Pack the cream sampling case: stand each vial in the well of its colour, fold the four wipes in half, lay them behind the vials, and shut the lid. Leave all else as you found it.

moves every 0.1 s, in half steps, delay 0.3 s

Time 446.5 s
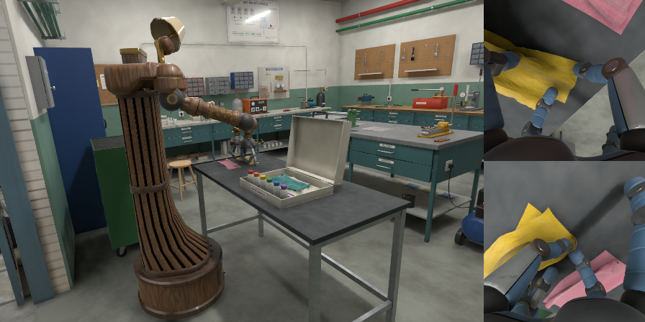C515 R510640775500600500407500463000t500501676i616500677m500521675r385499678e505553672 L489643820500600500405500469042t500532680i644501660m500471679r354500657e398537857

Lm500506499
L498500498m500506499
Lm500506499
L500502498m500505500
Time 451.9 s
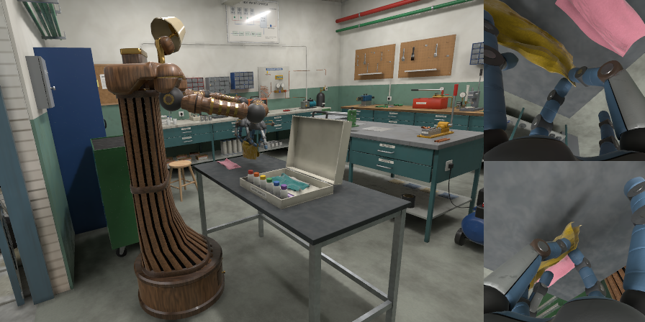C515 R527602741500600500407500462000t500501676i616500677m500521675r384500677e519538637 L503602786500600501405500468000t500522677i627500672m500503673r385500677e426518854

L499498496
Lm500505497
hold
R499498496
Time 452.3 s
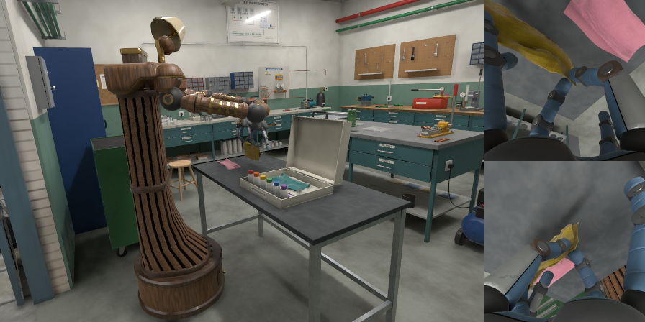C515 R530602736500600500407500462000t500501676i616500677m500521675r384500677e519537632 L505602781499600501405500468000t500522677i627500672m500503674r385500677e431519852

hold
hold
hold
hold
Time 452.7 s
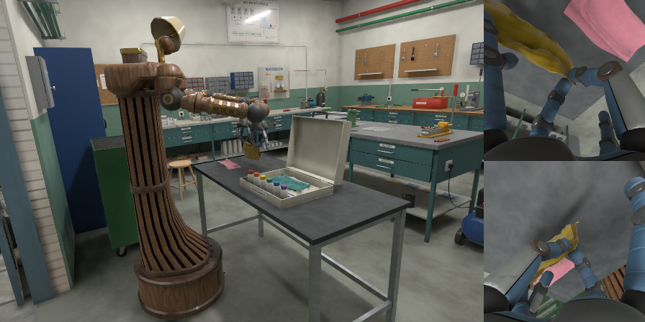C515 R529602736500600500407500462000t500501676i616500677m500521675r384500677e519537632 L505602781500600500405500468000t500522677i627500672m500503674r385500677e431519852

hold
hold
hold
hold
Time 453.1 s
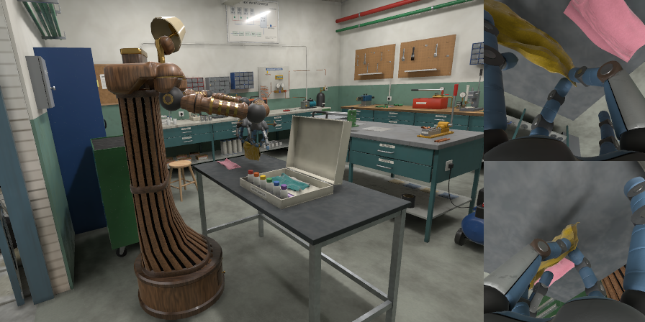C515 R529602736500600500407500462000t500501676i616500677m500521675r384500677e519537632 L505602781500600500405500468000t500522677i627500672m500503674r385500677e431519852

R502496486 L502496486
R506494473 L506494473
R511492455502500498500 L511490455502500498500e541494484
R515490442503500496500 L517488440503500496500e554496476
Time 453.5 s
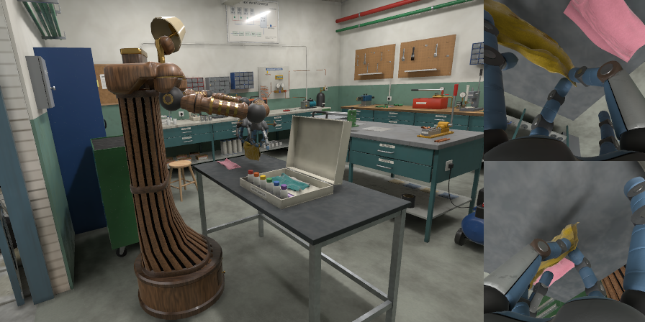C515 R529602736500600500407500462000t500501676i616500677m500521675r384500677e519537632 L505602781500600500405500468000t500522677i627500672m500503674r385500677e431519852

R521486428503500496500 L521486428503500496500t500494497m500507496e563502469
R524486423503500496500 L521486424503500496500m500505497e568500464
R524488423503500496500 L524488423501500496500e569498460
R523488425501502496500 L526490423501500494500
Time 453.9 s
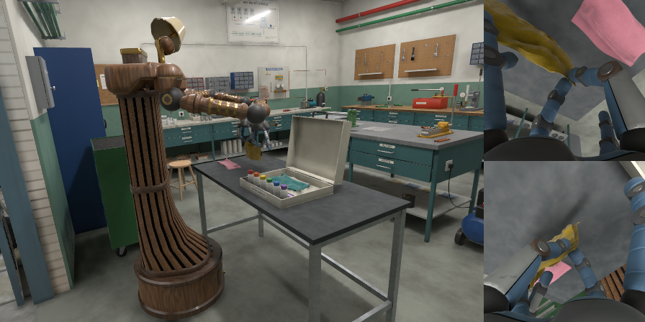C515 R532601727502600501408502462000t500501676i616500677m500521675r384500677e519537623 L508601772501600501405501468000t500522677i627500672m500503674r385500677e439518848

R527490425501500496500e488492433 L528492423503500494500
R530492424503500496500e484494431 L530492424503502496500t500492496m500508495
R534494424503500496500e482500435 L534494424503502496500t500493497m500507497
R535496426501500496500e481500438 L535496426501500494500t500494497m500505497
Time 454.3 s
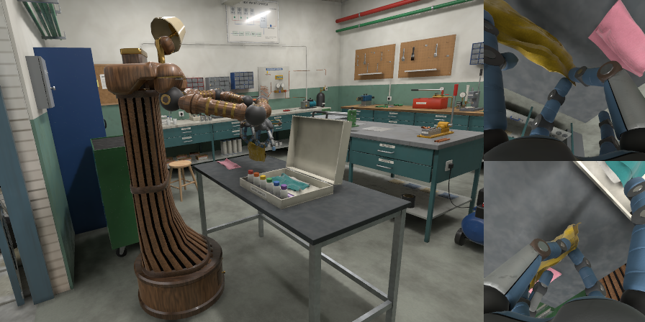C515 R538598711505600503407506463000t500501676i616500677m500521675r384500677e517537606 L514598755504600503405505468000t500523677i627500672m500503674r385500677e454517840

R537498427501500496500e479500440 L537498427501500494500m500505498
R537498429503500496500e476500442 L537498429503500494500t500492496m500507497
R537498429503500494500 L537498429503500494500t500493497m500506498
R537498429501502494500 L537500429501500494500t500491495m500508495
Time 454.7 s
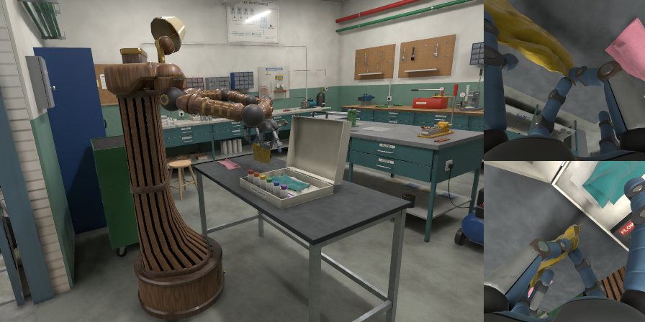C515 R545597694508600505408509462000t500501676i616500677m500521675r384500677e513536591 L521598739507600505405508469000t500523678i627500672m500504674r385500677e468517827

R537498431501502494500 L537500429501500494500t500491496m500507497e549500432
R537498431503500494500 L537498431503500492500
R537498431503500494500 L537498431t500489494m500510494
R537498429503500494500e474496458 L537498431501502494500t500486492m500513492
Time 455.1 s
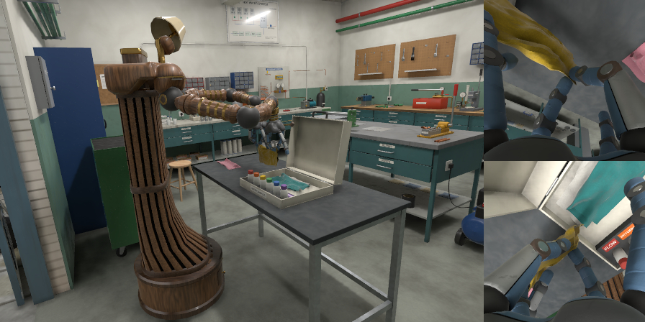C515 R554597678511599506408513463000t500501676i616500677m500521675r384500677e507536578 L530598723510599507406512469000t500524678i627500672m500505675r385500677e481518813

R537498431503500494500 L539500431501500492500t500490495m500506497
R539498431503500494500 L538500433503500492500t500488494m500508495e534502424
R542502436503500492500 L540502435503500492500t500489494m500507496e532496420
R544504438503500492500 L544504438503500492500t500487493m500510494
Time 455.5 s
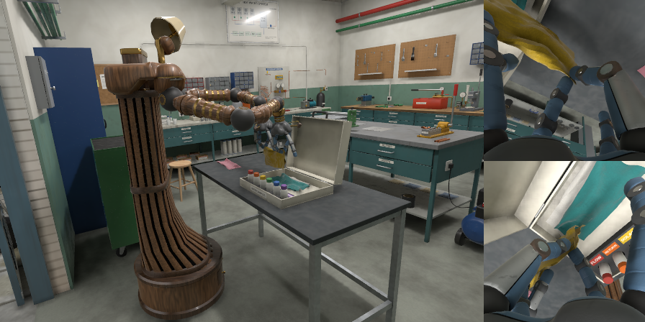C515 R563598663515598509409517463000t500501676i616500677m500521675r384500677e500536566 L539598707514599509406516469000t500525679i627500672m500506675r385500677e490518797

R547508440503500492500 L547510440503502492500t500485492m500513492
R549512445503502494500 L549514445501502492500t500482490m500515489
R543522454501502496500 L545520454501500494500t500480489m500518487e514516433
R536526465501500496500 L537526467501500496500t500478488m500521485e511512443
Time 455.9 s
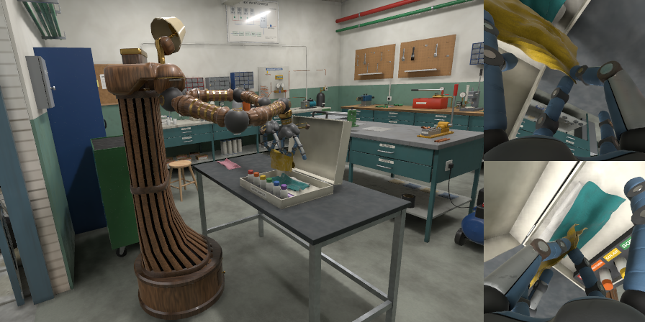C515 R574598646520597512410523463000t500501676i616500677m500521675r384500677e492538557 L551599691518597512407521470000t500526680i627500672m500507675r385500677e498518776

R525524480 L525526480
R512522490 L511524492
R502516498 L502516500t500479489m500518487
R498510502 L498512502t500485492m500509494r501500501
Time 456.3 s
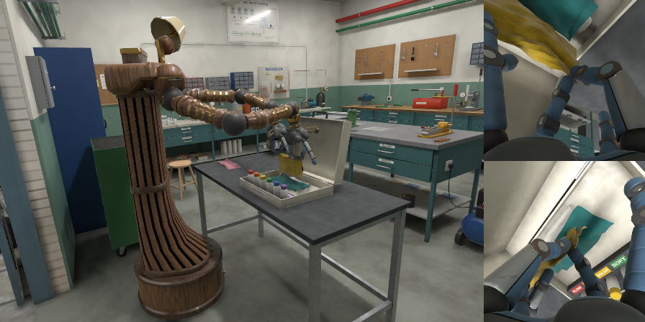C515 R583603637522597513410525464000t500501676i616500677m500521675r384500677e491539556 L560603682521597514408524470000t500526680i627500672m500508675r385500677e500520765

R494514501 L496514501t500487494m500505497
R492520499 L492520499
R492526497 L492526497r499500500
R492528497 L492530497
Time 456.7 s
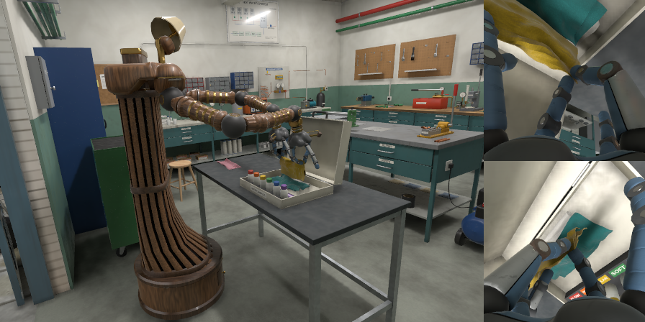C515 R585607635523597513410526464000t500501676i616500677m500521675r384500677e490542557 L562608680521597514408525470000t500526680i627500672m500508675r385500677e500523763

R490530499e497514504 L488530498
R488528498e496512501 L486528498
R486526496 L486528498
R485526494 L484528496e500514490
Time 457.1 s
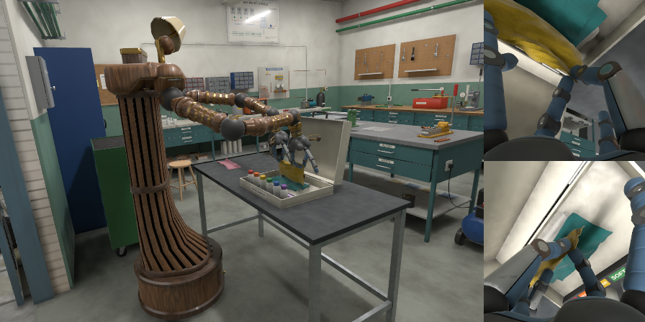C515 R584613634523597513410526464000t500501676i616500677m500521675r384500677e489545556 L560614679522597513408525470000t500526680i627500672m500507675r384500677e500526762

R483526493 L483526493
R481526493 L483524493
R481524491 L481524491
R481522491 L481522491
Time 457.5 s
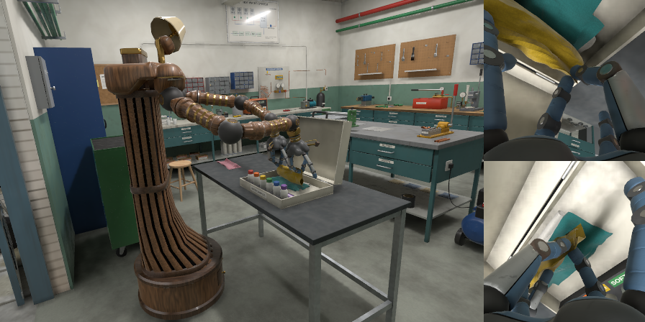C515 R582620633523596513410526464000t500501676i616500677m500521675r384500677e487548555 L558621678522597513408525470000t500526680i627500672m500507675r384500677e500530762

R479522493 L479522491
R477522492 L477522491
R477520491 L477520491
R477518489 L475520488e500508486
